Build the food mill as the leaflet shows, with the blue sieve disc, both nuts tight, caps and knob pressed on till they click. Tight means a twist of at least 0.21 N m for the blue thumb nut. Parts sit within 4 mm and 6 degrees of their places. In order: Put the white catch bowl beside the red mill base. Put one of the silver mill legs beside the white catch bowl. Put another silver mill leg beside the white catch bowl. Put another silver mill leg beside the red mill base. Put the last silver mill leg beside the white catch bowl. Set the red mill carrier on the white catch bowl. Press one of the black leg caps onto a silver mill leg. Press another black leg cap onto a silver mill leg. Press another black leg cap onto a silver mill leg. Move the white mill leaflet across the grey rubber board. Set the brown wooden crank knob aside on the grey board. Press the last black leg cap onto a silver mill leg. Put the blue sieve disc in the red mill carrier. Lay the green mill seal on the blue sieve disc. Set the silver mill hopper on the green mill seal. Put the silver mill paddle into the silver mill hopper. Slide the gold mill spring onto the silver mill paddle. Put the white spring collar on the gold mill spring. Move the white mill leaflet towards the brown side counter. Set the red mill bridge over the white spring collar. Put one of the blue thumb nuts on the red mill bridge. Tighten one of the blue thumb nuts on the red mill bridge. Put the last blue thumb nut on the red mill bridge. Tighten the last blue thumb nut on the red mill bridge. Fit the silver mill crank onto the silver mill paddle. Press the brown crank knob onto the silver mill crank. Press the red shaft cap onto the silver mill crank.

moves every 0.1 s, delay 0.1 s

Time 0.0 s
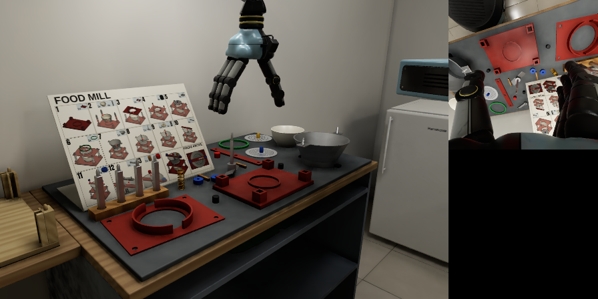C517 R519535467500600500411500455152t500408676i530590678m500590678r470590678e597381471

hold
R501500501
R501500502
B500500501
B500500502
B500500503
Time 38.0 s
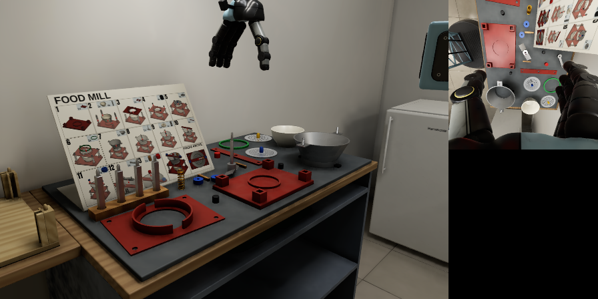C517 R516515506493599492429500570152t500411676i530587678m500587678r470587678e569364446

R528527539
R527527539502501499500
R527527540502501498500
R527526540
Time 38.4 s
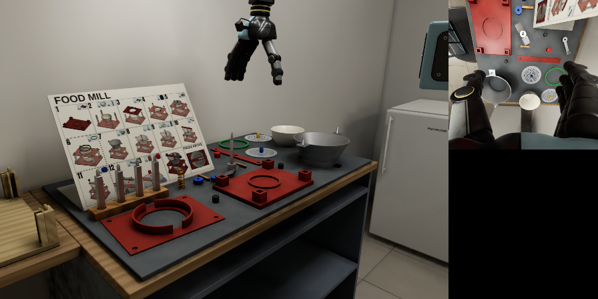C517 R527527524494600494429500571152t500410676i530587678m500587678r470587678e568372459

R527526540502500499500
R527526540502500499500
R526527539502500499500
R527527539502500499500
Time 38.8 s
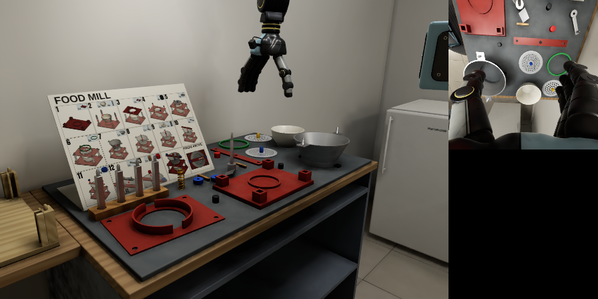C517 R538538541496600495429501571152t500410676i530587678m500587678r470587678e569383474

R528527539502500499500
R527526539502500499500
R526526539502500499500e504529527
R526527539502500499500
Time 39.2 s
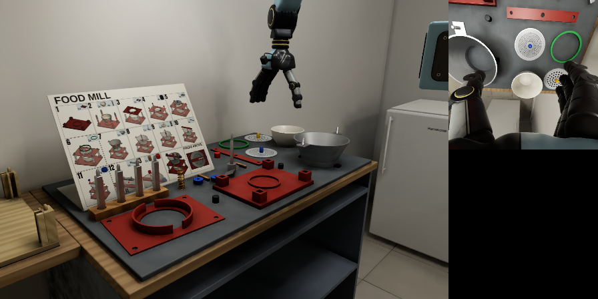C517 R550550559498600497429501570152t500410676i530587678m500587678r470587678e572395487

R526528539502500499500
R526530538502500499500
R522531532502500499500
R517531525502500499500
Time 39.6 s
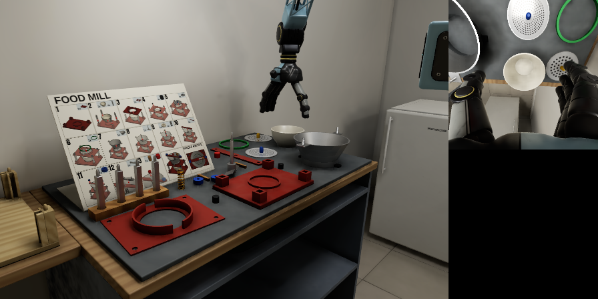C517 R560563575499600498429501570152t500410676i530587678m500587678r470587678e576410498

R510527515
R505521507
R501512502
hold
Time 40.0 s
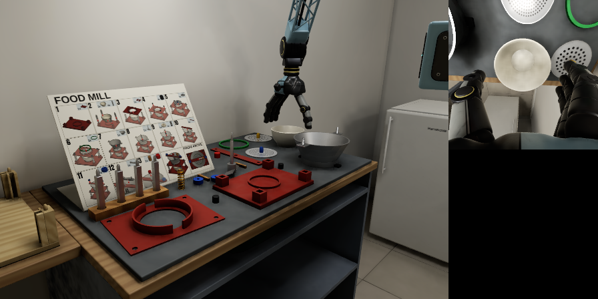C517 R563572580500600499429501570152t500410676i530587678m500587678r470587678e577418503

R499500499
hold
hold
R498510496
